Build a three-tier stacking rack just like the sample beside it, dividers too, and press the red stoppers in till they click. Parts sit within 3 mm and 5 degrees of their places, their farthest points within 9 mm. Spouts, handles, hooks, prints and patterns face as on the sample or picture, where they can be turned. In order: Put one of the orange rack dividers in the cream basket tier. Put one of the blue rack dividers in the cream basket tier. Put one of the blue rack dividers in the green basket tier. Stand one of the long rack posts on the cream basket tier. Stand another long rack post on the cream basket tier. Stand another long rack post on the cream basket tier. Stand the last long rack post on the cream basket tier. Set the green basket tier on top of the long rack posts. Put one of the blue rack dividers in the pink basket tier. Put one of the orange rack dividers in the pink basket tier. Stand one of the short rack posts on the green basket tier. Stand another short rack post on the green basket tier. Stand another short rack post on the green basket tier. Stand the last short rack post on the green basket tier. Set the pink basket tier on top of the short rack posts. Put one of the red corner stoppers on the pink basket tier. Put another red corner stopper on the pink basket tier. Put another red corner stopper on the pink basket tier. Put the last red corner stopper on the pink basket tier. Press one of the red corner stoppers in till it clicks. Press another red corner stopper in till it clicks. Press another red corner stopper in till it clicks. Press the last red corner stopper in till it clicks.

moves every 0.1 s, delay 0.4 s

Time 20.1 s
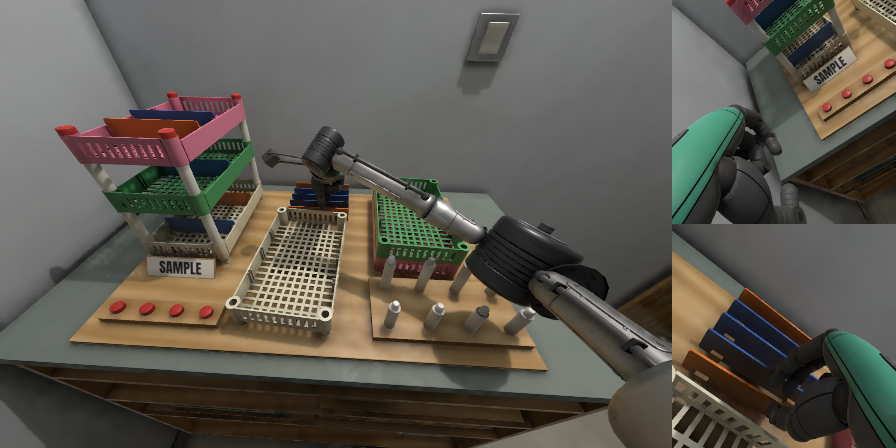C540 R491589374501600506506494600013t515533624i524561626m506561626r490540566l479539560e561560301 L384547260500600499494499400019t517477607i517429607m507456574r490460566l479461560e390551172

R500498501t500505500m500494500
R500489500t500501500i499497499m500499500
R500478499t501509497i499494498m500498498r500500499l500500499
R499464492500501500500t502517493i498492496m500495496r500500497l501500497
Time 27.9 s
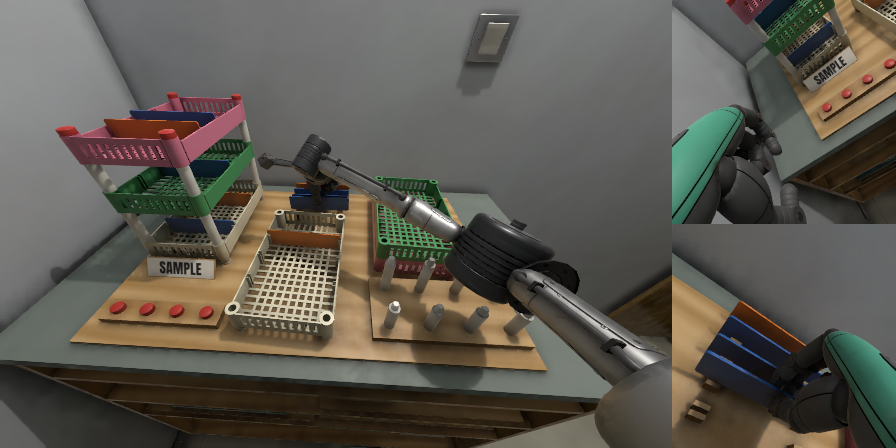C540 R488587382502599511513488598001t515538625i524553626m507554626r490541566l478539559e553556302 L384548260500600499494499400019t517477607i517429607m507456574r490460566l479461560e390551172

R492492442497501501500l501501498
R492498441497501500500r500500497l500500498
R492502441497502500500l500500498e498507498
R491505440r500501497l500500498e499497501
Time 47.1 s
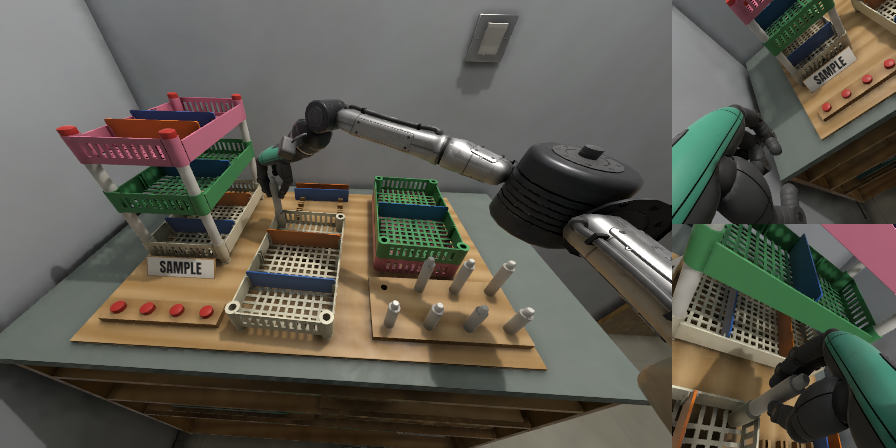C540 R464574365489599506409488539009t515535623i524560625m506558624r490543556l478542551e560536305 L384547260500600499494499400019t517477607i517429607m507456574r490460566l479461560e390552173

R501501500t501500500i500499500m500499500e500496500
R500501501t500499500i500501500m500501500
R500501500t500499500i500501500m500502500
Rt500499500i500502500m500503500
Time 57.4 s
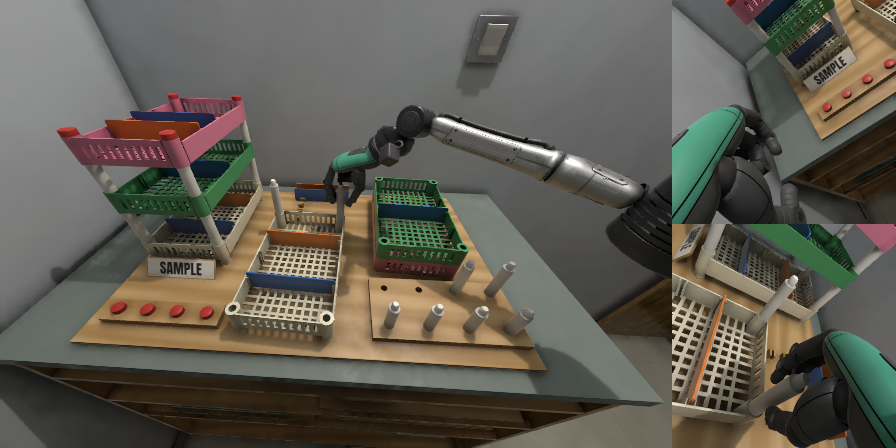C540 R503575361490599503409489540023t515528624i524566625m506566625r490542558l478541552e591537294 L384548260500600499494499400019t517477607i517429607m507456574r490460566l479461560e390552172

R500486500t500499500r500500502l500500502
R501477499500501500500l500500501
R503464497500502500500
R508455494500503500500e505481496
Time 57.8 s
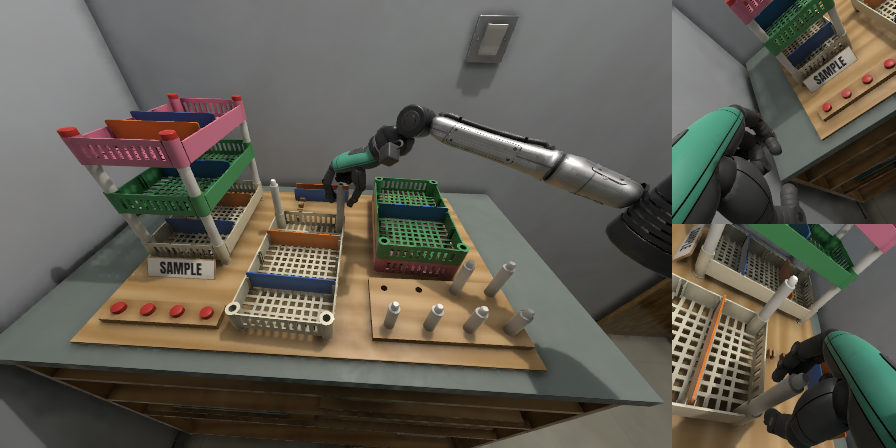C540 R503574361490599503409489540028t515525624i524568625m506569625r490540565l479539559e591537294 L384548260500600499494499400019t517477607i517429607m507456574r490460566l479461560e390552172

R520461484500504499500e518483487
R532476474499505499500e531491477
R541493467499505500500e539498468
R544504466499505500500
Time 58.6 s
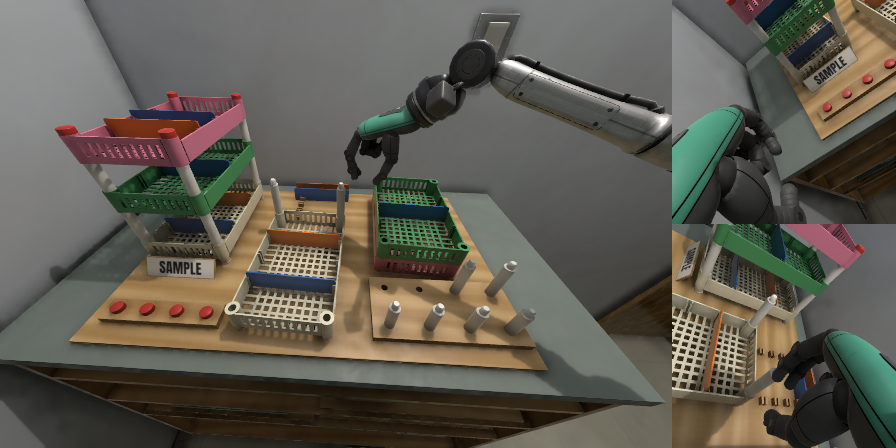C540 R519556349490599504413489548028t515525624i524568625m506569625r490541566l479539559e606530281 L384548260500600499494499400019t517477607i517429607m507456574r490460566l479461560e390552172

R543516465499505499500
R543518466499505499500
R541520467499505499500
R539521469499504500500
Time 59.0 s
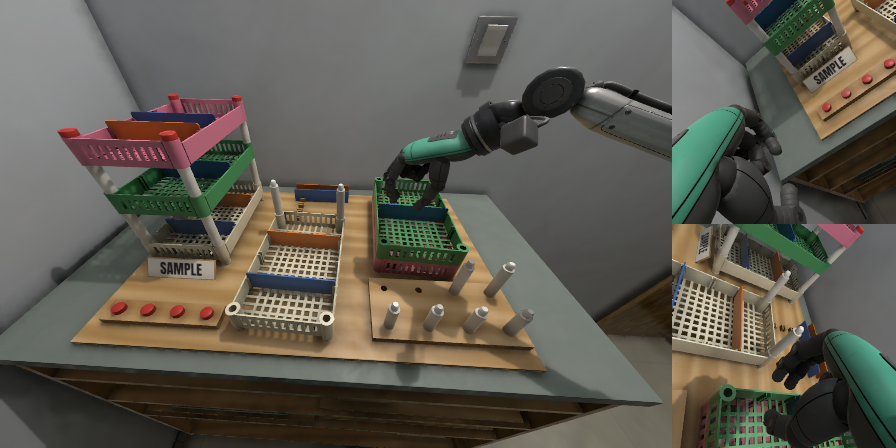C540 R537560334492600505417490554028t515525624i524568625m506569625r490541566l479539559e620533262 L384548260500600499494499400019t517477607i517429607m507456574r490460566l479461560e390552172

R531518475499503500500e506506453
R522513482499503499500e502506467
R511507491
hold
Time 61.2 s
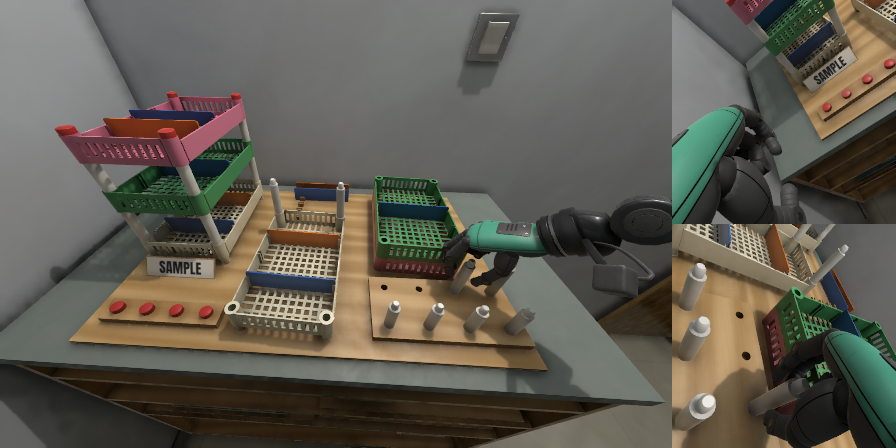C540 R560586316494600505422492562026t515526624i524567625m506568625r490541566l479539559e626536228 L384547260500600499494499400019t517477607i517429607m507456574r490460566l479461560e390551172

Rt503525490i498489496m499490495
R499495500i498487496m499489496r500500497l501500497
R498485500i498487495r500500497
R487480498500499500500t502522491i498486495m500489495l501501498
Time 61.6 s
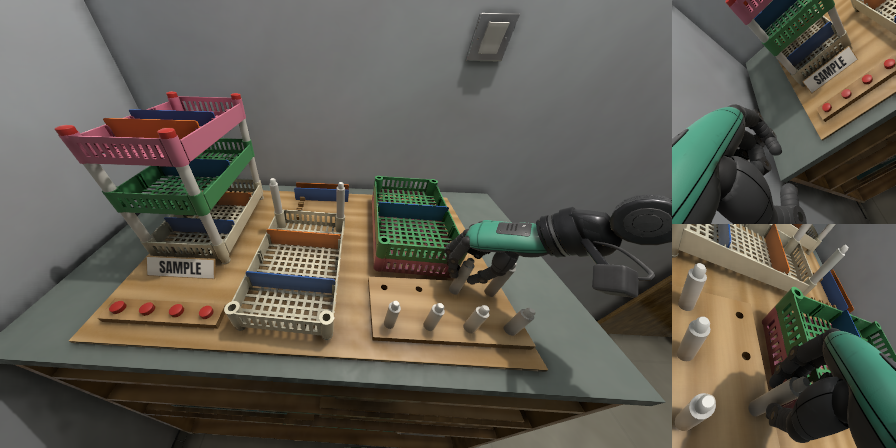C540 R560586316494600505422492562013t515533624i524561625m506562624r490541566l479539559e626536228 L384547260500600499494499400019t517477607i517429607m507456574r490460566l479461560e390551172

R468481495500497500500t502523491r500500497l500500498
R453486492500496500500l500500498
R447487491500496500500i497488495r500500497l500500498
R447487491500496500500
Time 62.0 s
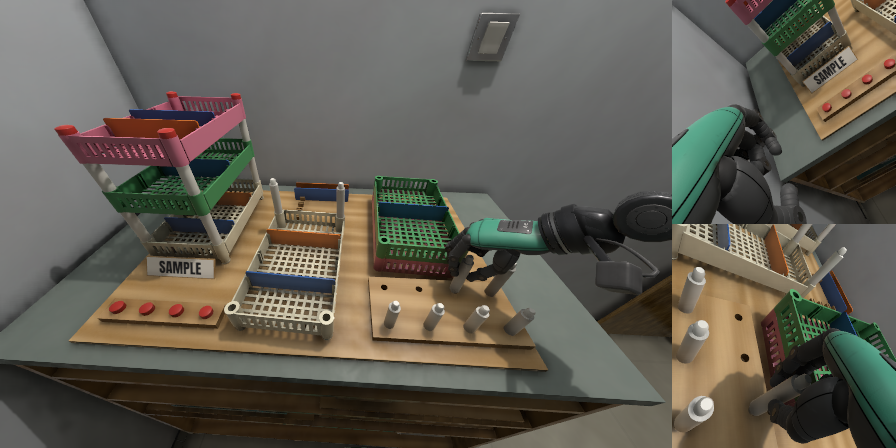C540 R558581315493600505422492562010t515535623i524560625m505560624r490540561l479540556e626536229 L384547260500600499494499400019t517477607i517429607m507456574r490460566l479461560e390551172

R447487491500496501500t502523490r499501498l500501498
R447487491500496501500e488496549
R447487491500496501500e482492551
R447486491500496500500r500501499l500501499
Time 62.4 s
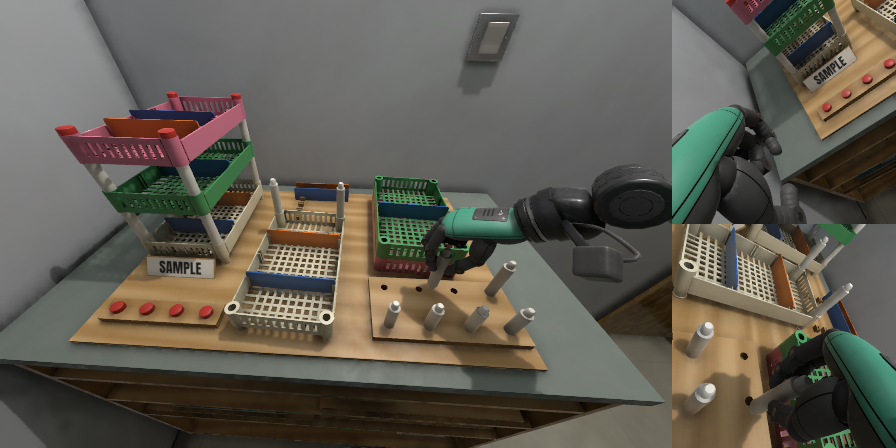C540 R538575312494600505418492557009t515536623i524559625m506560624r491540558l479540553e626536243 L384547260500600499494499400019t517477607i517429607m507456574r490460566l479461560e390551172

R446487491500496500500
R446487491500496500500
R447488492500496501500r500501499
R447490492501496501500
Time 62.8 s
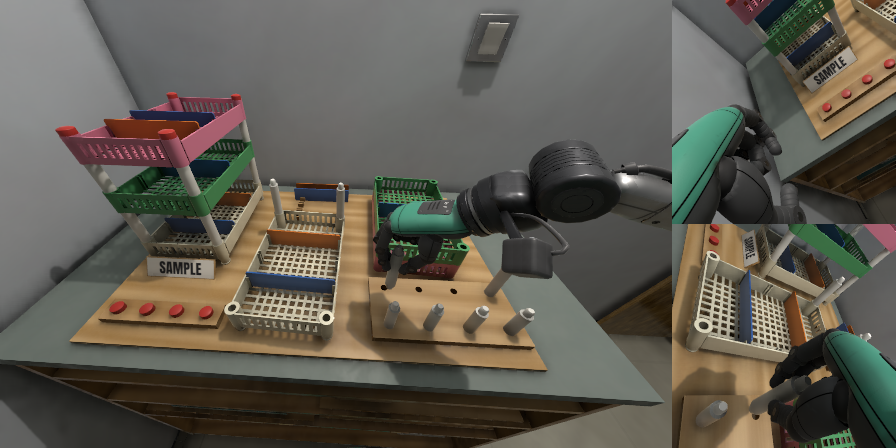C540 R519571310493600505416492553009t515536623i524560625m506560624r490541557l478541552e619534264 L384548260500600499494499400019t517477607i517429607m507456574r490460566l479461560e390552172

R446492491501496501500e454488540
R445496490500496501500e450488536
R446499490500496501500e449489530
R446503491500496500500
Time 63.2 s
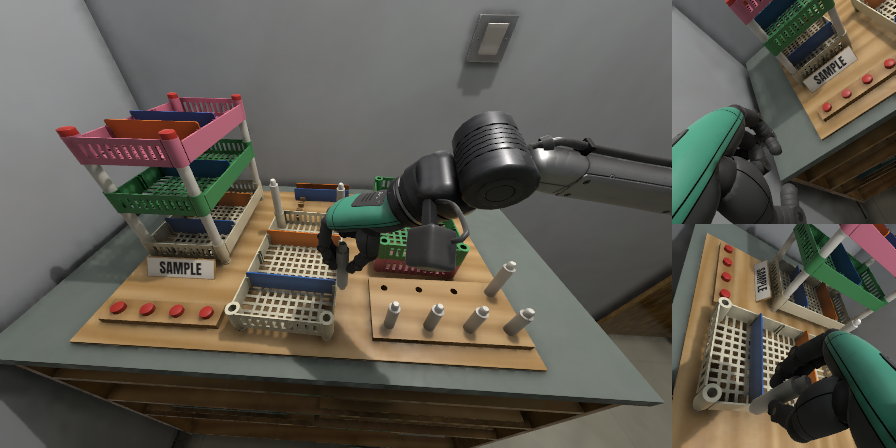C540 R494566306493600504412492548009t515536623i524560625m506560624r490542556l478542551e604530284 L384548260500600499494499400019t517477607i517429607m507456574r490460566l479461560e390552172

R447503491501496501500
R455507492500497501500
R469509495500498501500
R483509498
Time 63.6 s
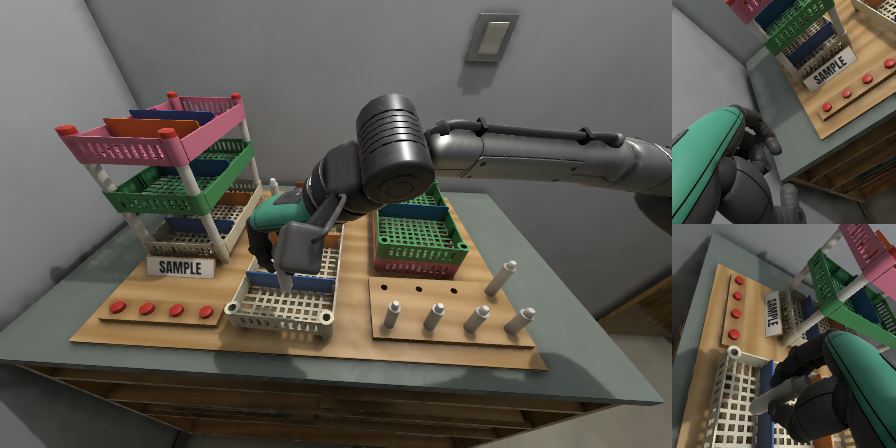C540 R475565303492600504410492543009t515536623i524560625m506560624r490543556l478542551e583526297 L384548260500600499494499400019t517477607i517429607m507456574r490460566l479461560e390551172

hold
hold
hold
hold
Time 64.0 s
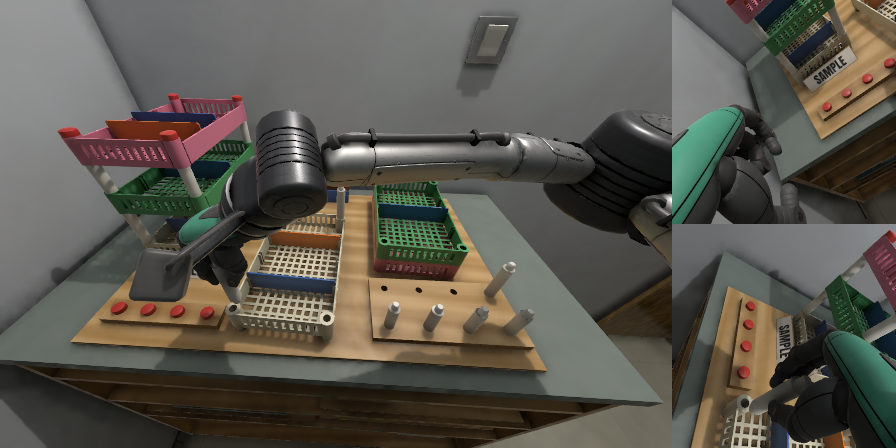C540 R458568300492600503409492540009t515536623i524560625m506560624r490543556l478542551e569527302 L384548260500600499494499400019t517477607i517429607m507456574r490460566l479461560e390552172

R500503499501500501500
R500507498
R501510498501500501500
R501511499e501501500
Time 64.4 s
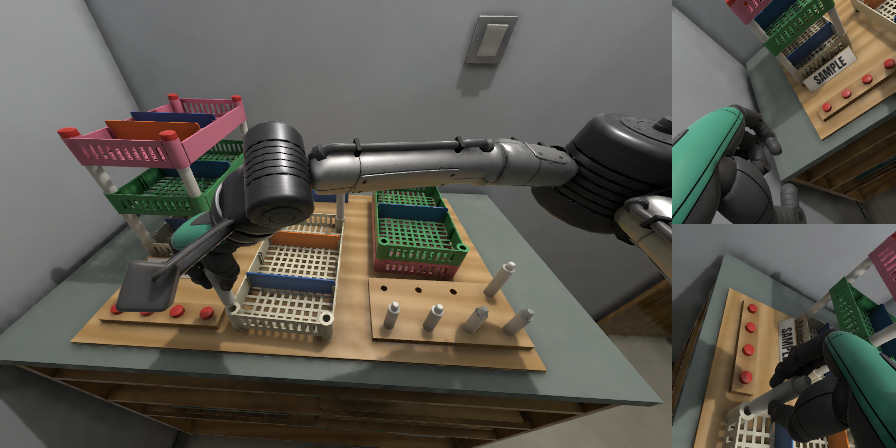C540 R457569300492600504409491540009t515536623i524560625m506560624r490543556l478542551e568527303 L384548260500600499494499400019t517477607i517429607m507456574r490460566l479461560e390552172

R500511500e500501500
R500511500
R500514500t501522491
R501515500
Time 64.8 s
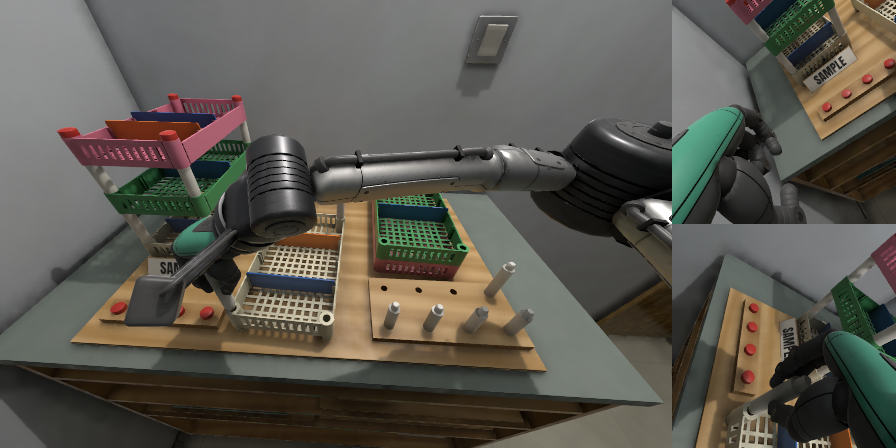C540 R457572299490599505409489540009t515536623i524560625m506560624r490543556l478542551e569529303 L384548260500600499494499400019t517477607i517429607m507456574r490460566l479461560e390552172

R501513500
hold
Rt504523490i498489496m500489496
hold
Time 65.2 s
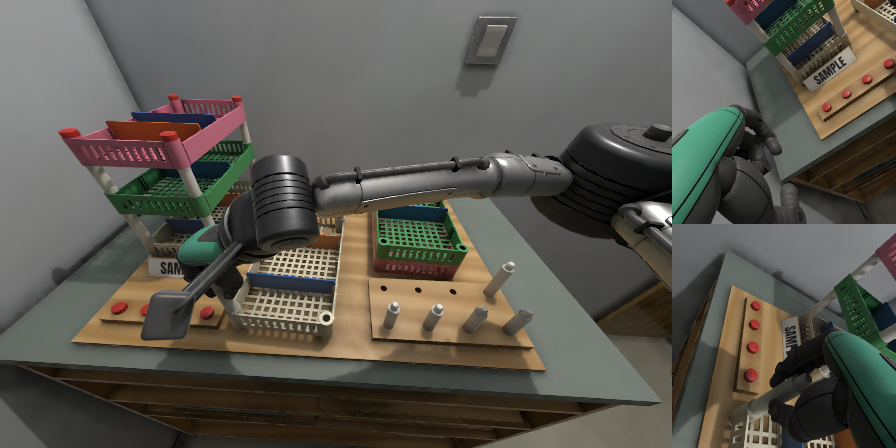C540 R457575300490599506409488540009t515536623i524560624m506561624r490543556l478542551e569530303 L384548260500600499494499400019t517477607i517429607m507456574r490460566l479461560e390552173

hold
R500503500t501511496i498494498m500494498
R500499500t500499500i499500500m500499500
R500498500i500501500m500500499
R500499500t500499500i500501500m500501500
Rt500499500i500502500m500502500
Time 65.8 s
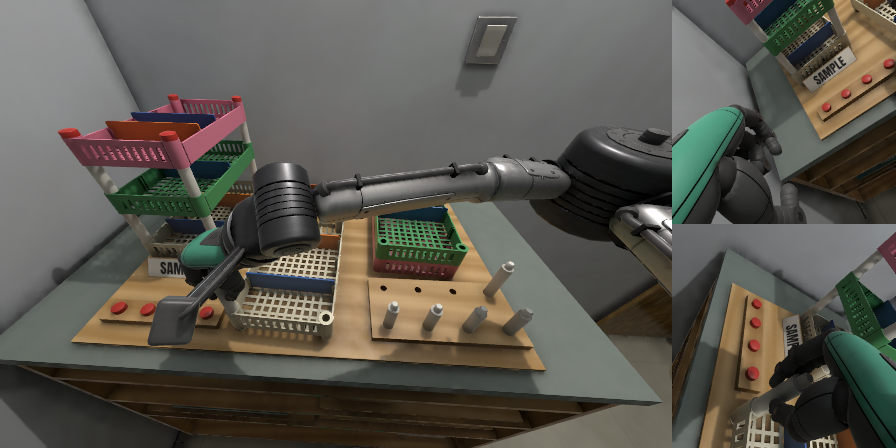C540 R457575300490599506409488540009t515537623i525560624m506562624r490543556l478542551e569530303 L384548260500600499494499400019t517477607i517429607m507456574r490460566l479461560e390552173

R500499500t500501500i500500499m500500499
R500497500t500493500i500506500m500506500r500499502l500499501
R500494500t500494500i499505500r500500503l501498502
R500486500t500493501m500505501r500499503l501497503
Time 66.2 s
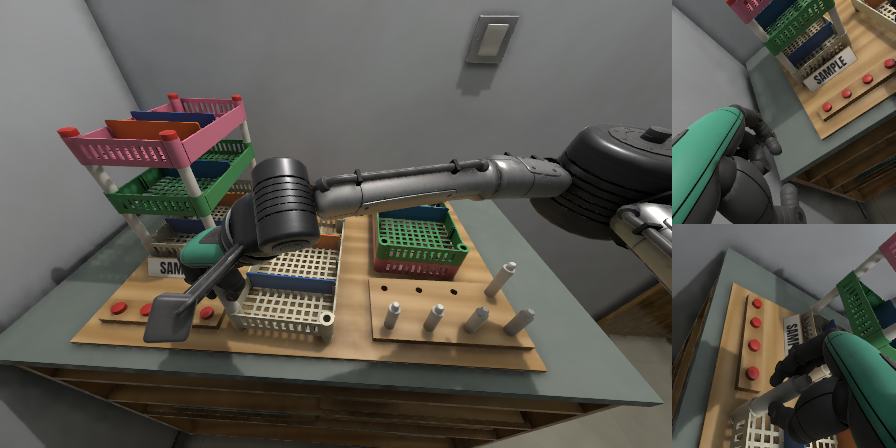C540 R457575299490599505409489540014t514534623i524562625m506564624r490543556l478542551e569529303 L384548260500600499494499400019t517477607i517429607m507456574r490460566l479461560e390552172

R501476500i500501501m500500501r500497504l500499505
R504462501r500499506l500500504
R510454502r500500505l501500503
R525459504t501499500l501500502e524482490
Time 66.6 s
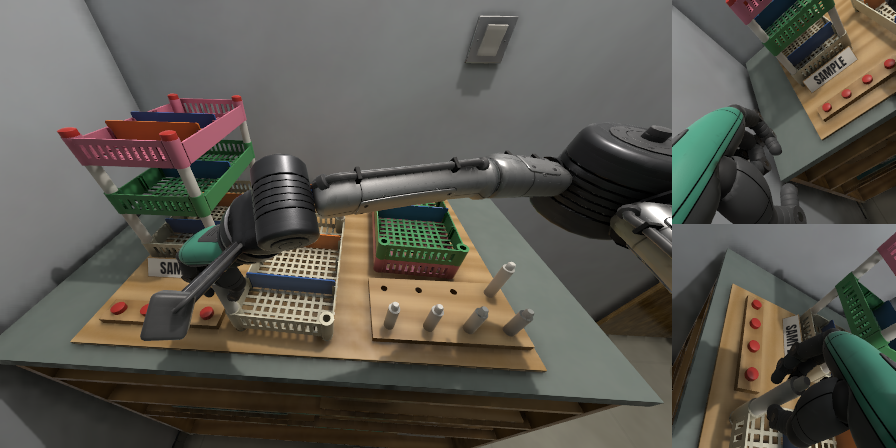C540 R458573299491599505409489540024t514529623i524567625m506569624r490542558l479540553e569528303 L384548260500600499494499400019t517477607i517429607m507456574r490460566l479461560e390552172

R541472505r500500502l500500502
R553487507
R557496508l500500501
R558503508
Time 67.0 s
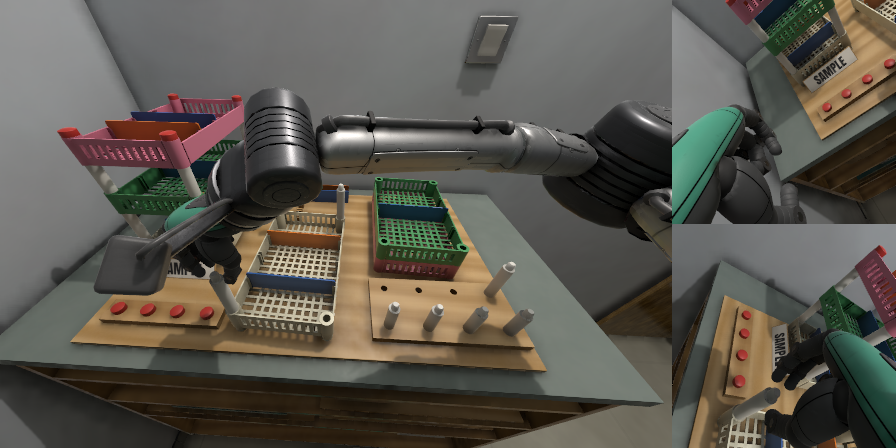C540 R460558300490599505409489540027t514526624i524568626m506568625r490540564l479539557e574522300 L384548260500600499494499400019t517477607i517429607m507456574r490460566l479461560e390552172

R558504508499500499500
R557504508e549512460
R557504508
R558505508
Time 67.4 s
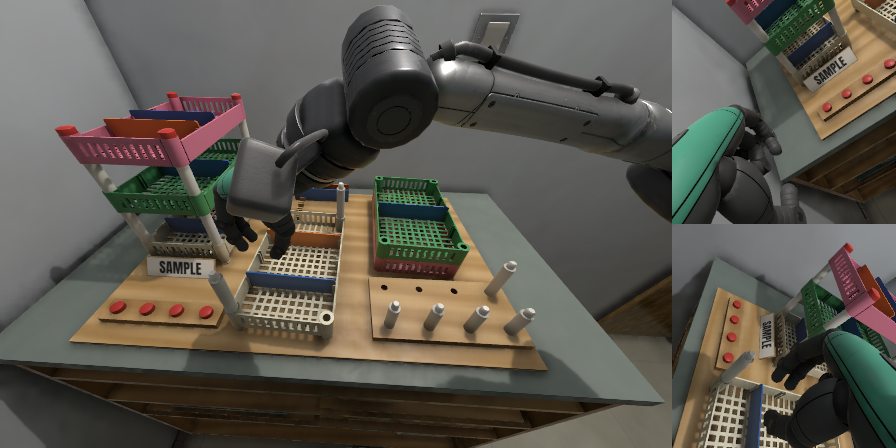C540 R484552303490599505409488540028t515525624i524568626m506568625r490540566l479539559e594525291 L384547260500600499494499400019t517477607i517429607m507456574r490460566l479461560e390551172

R558505508
R557504508499499498500
R557504508
R557505509
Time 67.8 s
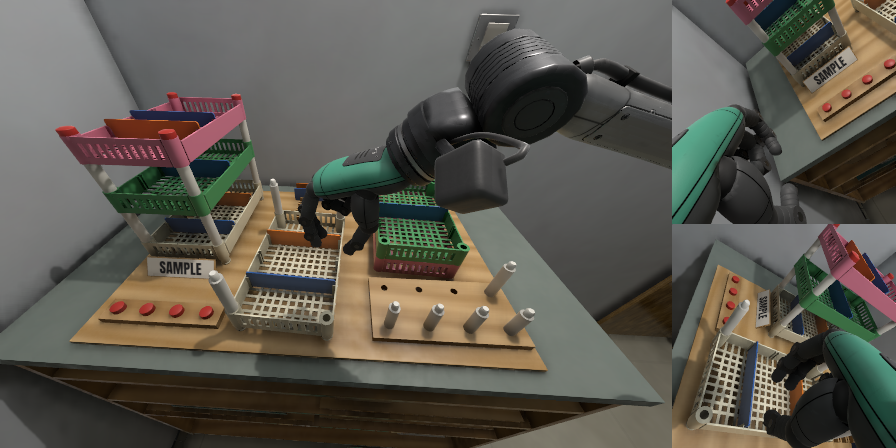C540 R504554306490599505409489540028t515525624i524568626m506568625r490540566l479539559e613531273 L384548260500600499494499400019t517477607i517429607m507456574r490460566l479461560e390552172

R557507509
R556511508
R555515508
R554518508
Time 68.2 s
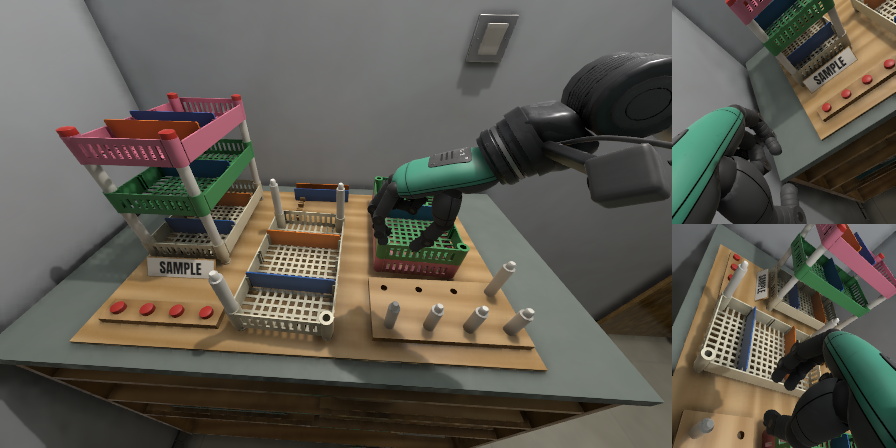C540 R528555308491600504408490539028t515525624i524568626m506568625r490540566l479539559e623534253 L384548260500600499494499400019t517477607i517429607m507456574r490460566l479461560e390552172

R553520508e503504471
R553521508
R550521507500500499500
R541518505
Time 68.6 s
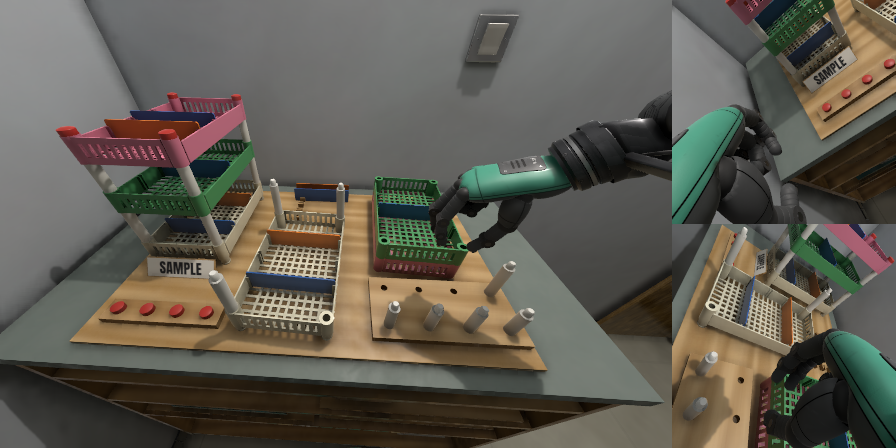C540 R550560312491600504408490539028t515525624i524568626m506568625r490540566l479539559e626534236 L384548260500600499494499400019t517477607i517429607m507456574r490460566l479461560e390552173

R529513504
R516506502
hold
hold
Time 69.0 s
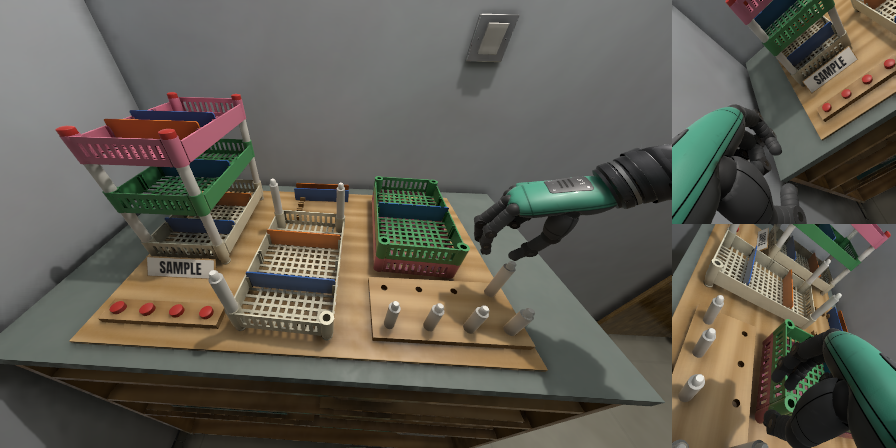C540 R571569314491600503408491539028t515525624i524568626m506568625r490540566l479539559e626535228 L384547260500600499494499400019t517477607i517429607m507456574r490460566l479461560e390552172

hold
R499508501499501499500
R500517501
R500525500
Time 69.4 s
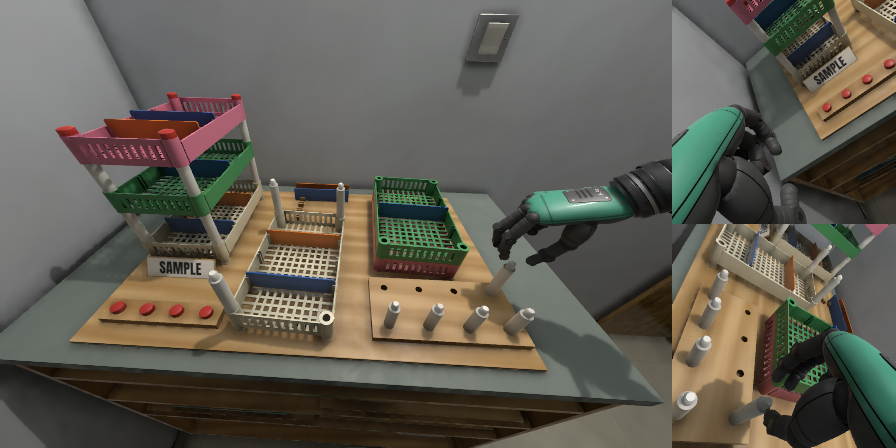C540 R577571315492600503408491539028t515525624i524568626m506568625r490540566l479539559e626535227 L384547260500600499494499400019t517477607i517429607m507456574r490460566l479461560e390552172

R500527499
R500526499
R500521500
R500513500
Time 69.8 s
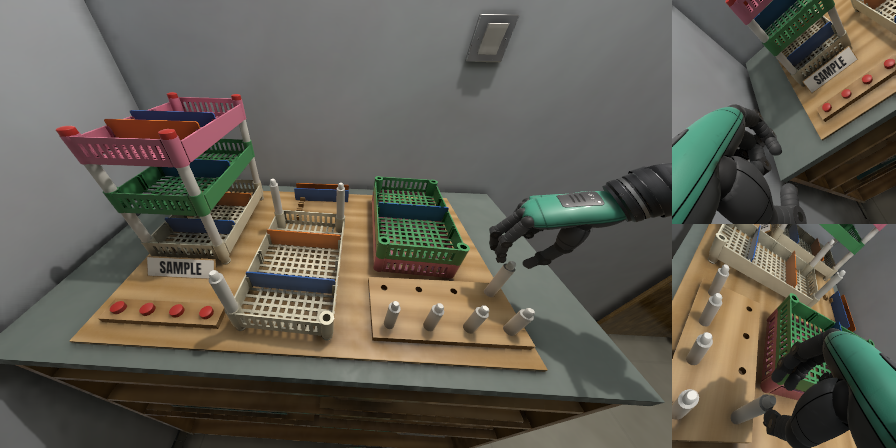C540 R577575315493600502409492540028t515525624i524568626m506568625r490540566l479539559e626535227 L384547260500600499494499400019t517477607i517429607m507456574r490460566l479461560e390552172

hold
hold
Rt500502500i499496500m501498500
Rt500507500i499494500m501492500
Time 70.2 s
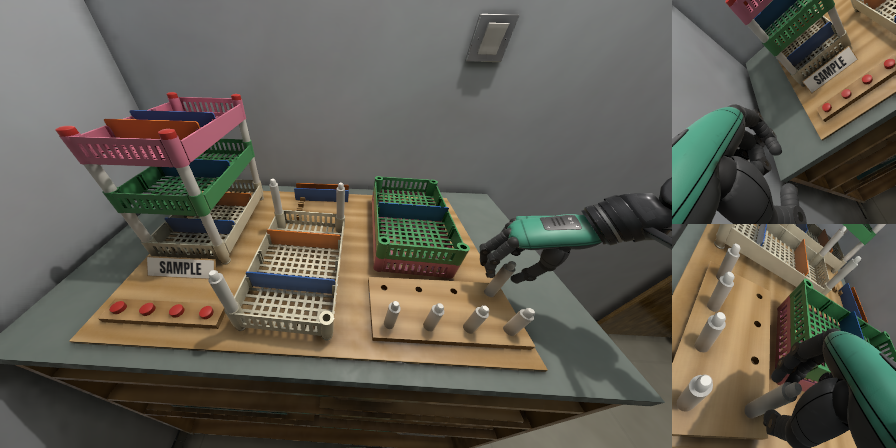C540 R577585315493600502409492540028t515525624i524568626m506568625r490540566l479539559e626535227 L384547260500600499494499400019t517477607i517429607m507456574r490460566l479461560e390552172

Rt500511500i500494499m500490500
Ri500494499m500495500
Rt500503500i500495500m500496500
Rt501507497i499496499m500496498r500500499
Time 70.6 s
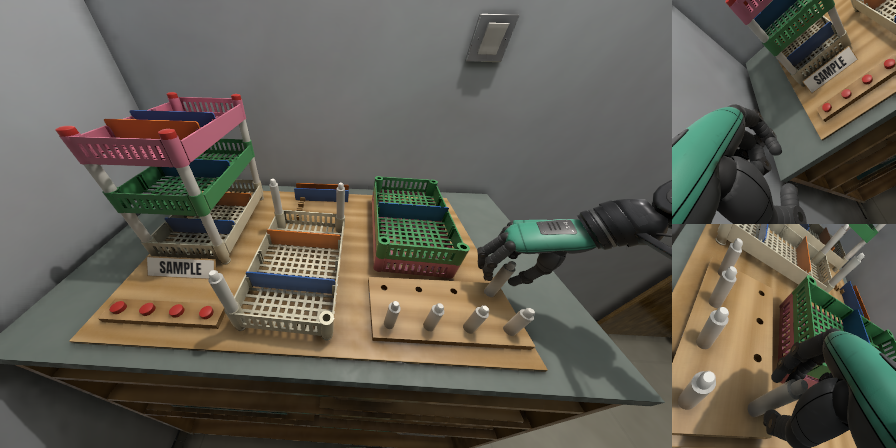C540 R577586315493600503409492540025t515526624i524566626m506567625r490540566l479539559e626535227 L384547260500600499494499400019t517477607i517429607m507456574r490460566l479461560e390552172

Rt502518493i498492497m499491495r500500497l500500498
Rt503527488i498488495m499488493l501500497
R500498500t503525489r500500497
R498489500t503525490i498486495m499488495r500500497l501501497
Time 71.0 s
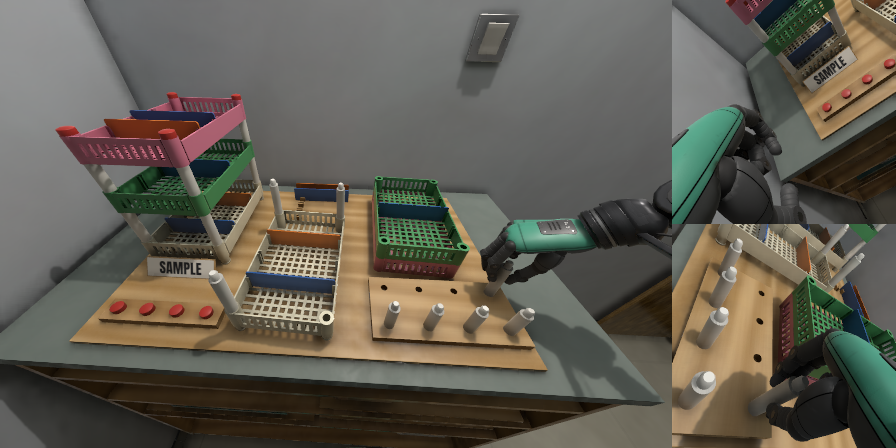C540 R577586315493600503409492540013t515532625i524560626m507560626r490540566l479539559e626535227 L384547260500600499494499400019t517477607i517429607m507456574r490460566l479461560e390552172

R494479499500499500500t502524490r500500497
R478472495500495500500r500500497l500500498
R462471491500492500500m501491495r500500497l500500498
R452471489500490500500
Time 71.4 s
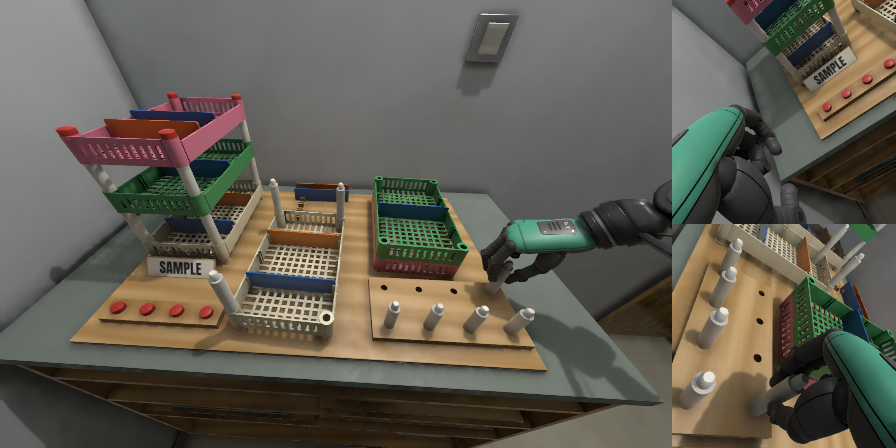C540 R577585315493600502409492540009t516535623i524560625m506558624r490540562l479539556e626535227 L384547260500600499494499400019t517477607i517429607m507456574r490460566l479461560e390552172

R450473489500490500500
R448476488500490500500i496485494r499501498l500501498
R447480487499490501500
R446484487499490501500
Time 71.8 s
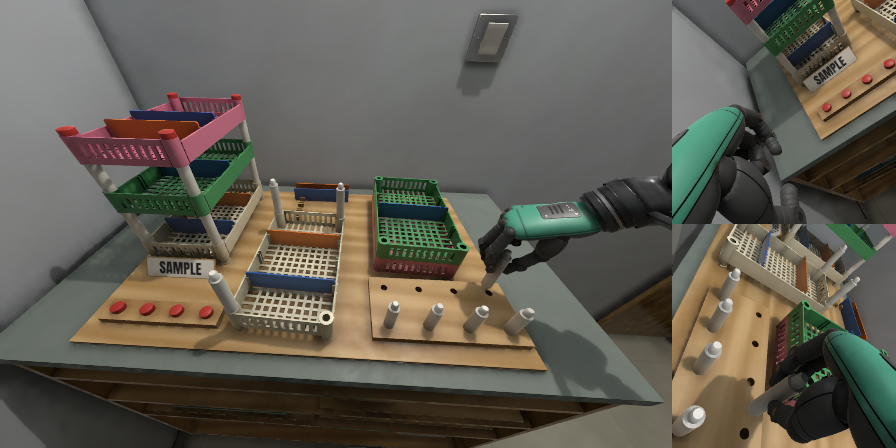C540 R564573312493600502405493531008t515535623i525561625m506557624r491540558l479540553e626535231 L384547260500600499494499400019t517477607i517429607m507456574r490460566l479461560e390552173

R445488487500490501500m499490495r500502499l500501499
R444491487500490501500e487499546
R444495487500490501500e483496547
R444499487500490500500
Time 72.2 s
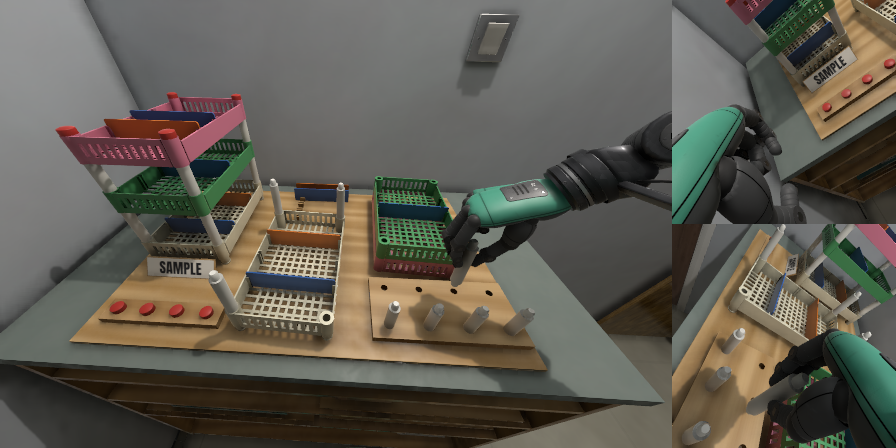C540 R545565308493600501402493519009t516535623i524561625m506557624r490541557l478541551e625535245 L384547260500600499494499400019t517477607i517429607m507456574r490460566l479461560e390552172

R444504487500490500500
R444509487500490501500
R448512488500491501500e469500542
R461514490500493501500e474499530
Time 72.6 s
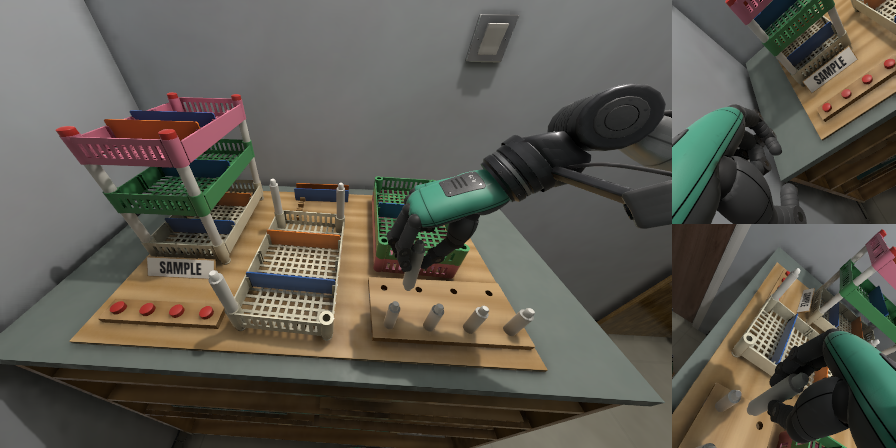C540 R522562303492600499400493505008t515536623i524561625m506557624r490543556l478542551e619534264 L384548260500600499494499400019t517477607i517429607m507456574r490460566l479461560e390552172

R475513494500496501500e483502518
R488509497
R497504499
hold
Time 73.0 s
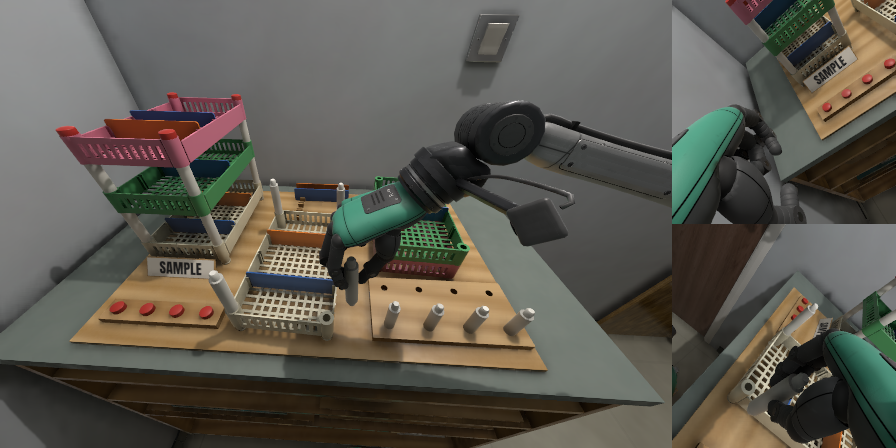C540 R499567297493600498401493491008t515536623i524561625m506557624r490543556l478542551e606534282 L384548260500600499494499400019t517477607i517429607m507456574r490460566l479461560e390552172

hold
hold
R501501500500499503500
R503502500500500506500i497484493m500491496
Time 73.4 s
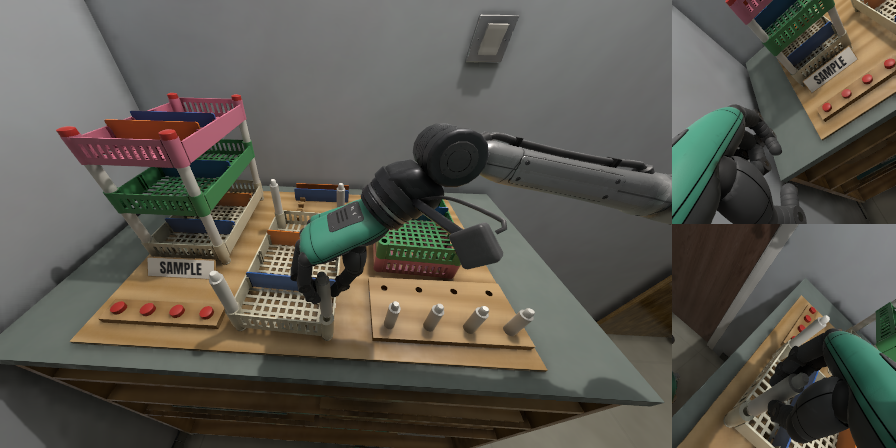C540 R496569296492600498401492489008t515536623i524561625m506557624r490543556l478542551e604535284 L384548260500600499494499400019t517477607i517429607m507456574r490460566l479461560e390552172

R503506500500500505500
R502509500500500503500
R500512500
R500512500
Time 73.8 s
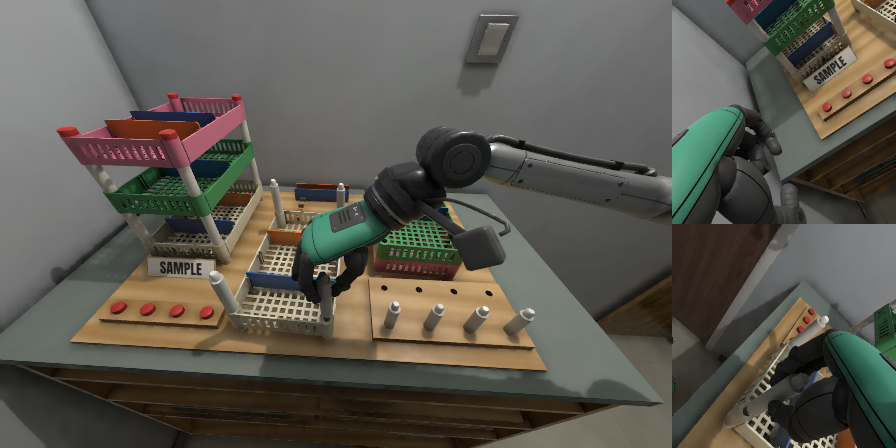C540 R496570297487599498401487489008t515536623i524561625m506557624r490543556l478542551e606536282 L384548260500600499494499400019t517477607i517429607m507456574r490460566l479461560e390552172

R500513500t502523491
R501515500
R501513500
Rt503523490i497486495m500489495
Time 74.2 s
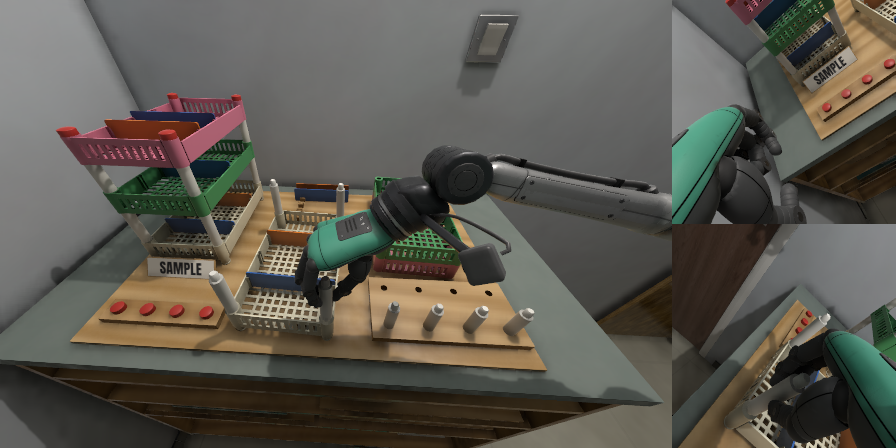C540 R496573297485599498402485489008t515536623i524561625m506557624r490543556l478542551e607538281 L384548260500600499494499400019t517477607i517429607m507456574r490460566l479461560e390552173

hold
hold
R500503500t501512496i499493498m500494498
R500497500t500499500i500499500m499500500
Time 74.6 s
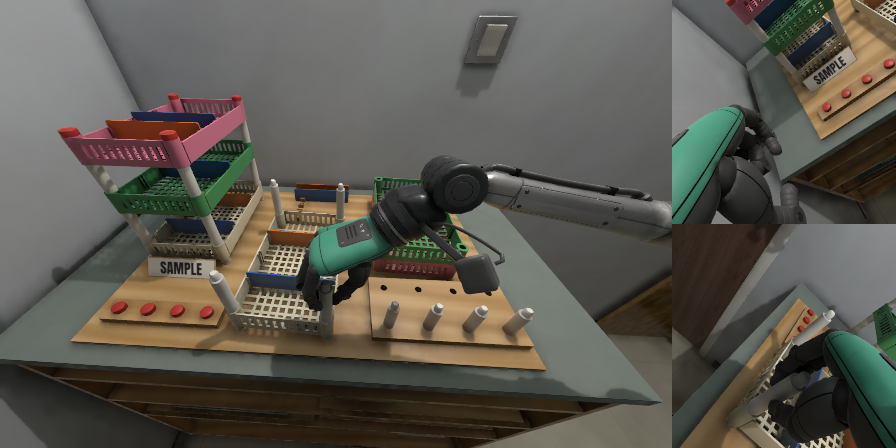C540 R496575297485599498402485489008t515536623i524561625m506557624r490543556l478542551e608539281 L384548260500600499494499400019t517477607i517429607m507456574r490460566l479461560e390552173

R500497500i500501500m500501500
R500498500t500499500m500502500
Rt500499500i500502500m500502500
Rt500498500m500502500
R500499500i500502499m500502499
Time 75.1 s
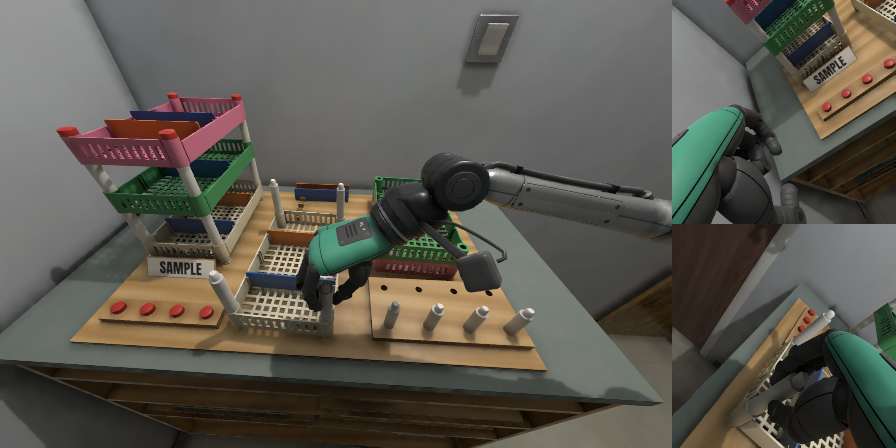C540 R497574296486599498402486489011t515534623i525563625m505558625r490543556l478542551e607539281 L384548260500600499494499400019t517477607i517429607m507456574r490460566l479461560e390552172

Ri500501499
Ri500499500
R500499500t500496501i499502501m500505501r500498502l500499501
R500498500t500493501i499504500m501507501r500498506l501498505
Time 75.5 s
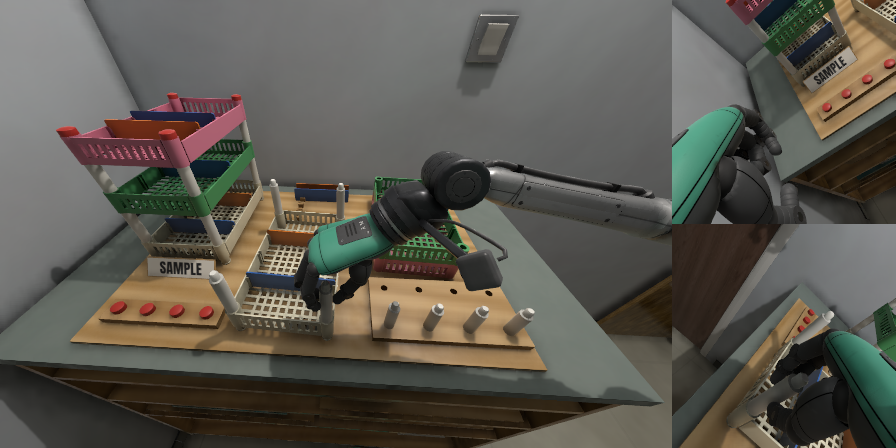C540 R496574296486599498402486489016t515532623i525565625m505561624r490543556l478542551e607539281 L384548260500600499494499400019t517477607i517429607m507456574r490460566l479461560e390552172

R500495500t500498501i499500500m501502501r500500505l500499504
R500487500t500500501r500500503l500500504
R501478500501501501500t500501500r500500502l500499504
R504465502502502501500r500500502l501499504e503485497
R510458506503502502500r500500502l501499503e505482493
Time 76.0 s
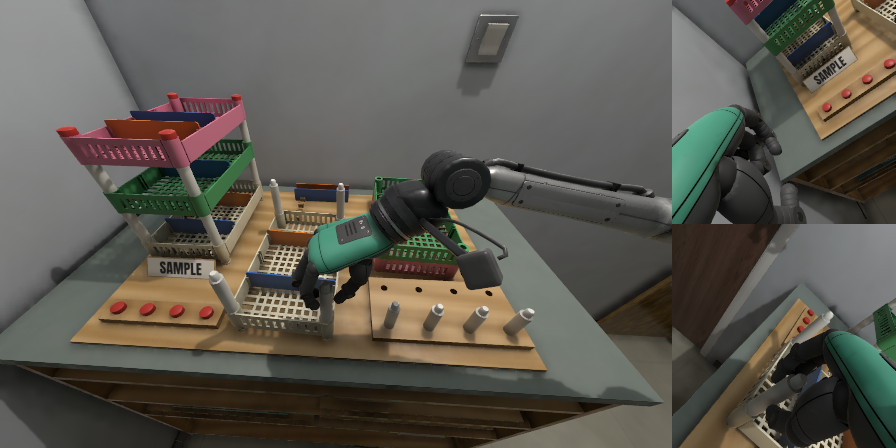C540 R496573296486599498402486489025t515528624i524568625m506567625r490541560l478540554e607539281 L384548260500600499494499400019t517477607i517429607m507456574r490460566l479461560e390552172

R521466517504503503500r500500502
R533483527505504503500r500500502
R541497533505505504500
R543502534506505504500r500499501
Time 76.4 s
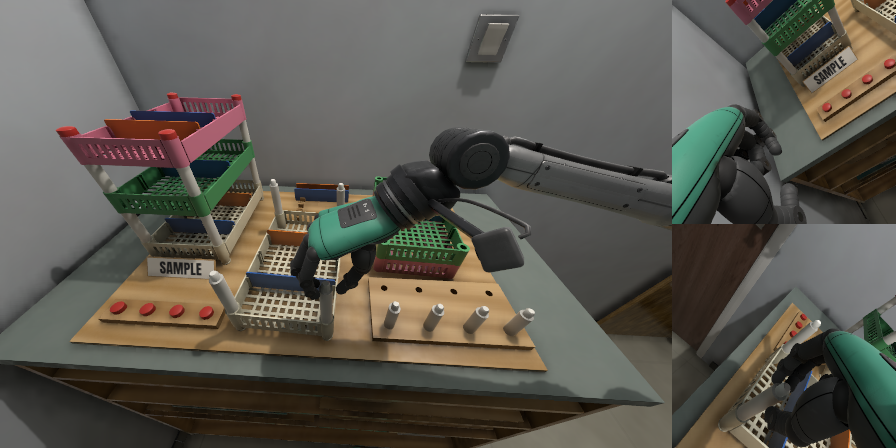C540 R498563297485599500402485491022t515529624i523566625m506565625r490541563l478539558e608533280 L384547260500600499494499400019t517477607i517429607m507456574r490460566l479461560e390552172

R543505534506505503500r500499501
R542505534506505503500
R542505535506505503500
R543505535506505503500
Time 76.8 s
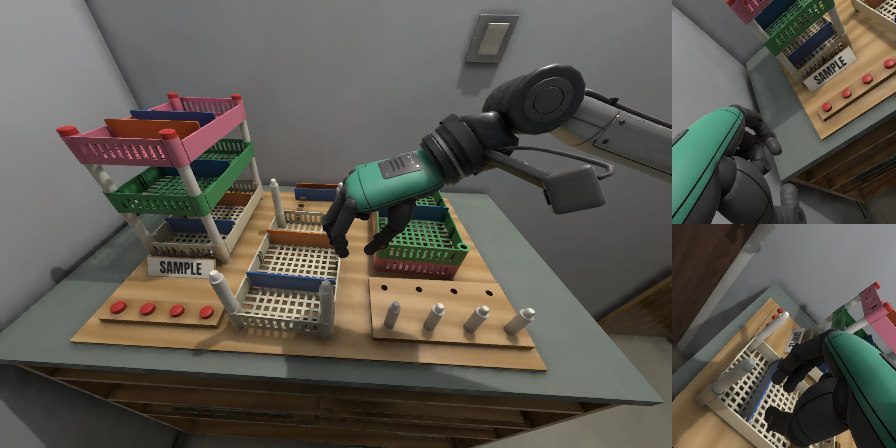C540 R511556308480598508402480495022t515528624i523565625m506565625r490541565l479539559e616535268 L384547260500600499494499400019t517477607i517429607m507456574r490460566l479461560e390552172

R543506534506505503500
R542507534506505503500
R541510534506505504500
R541513534506505504500
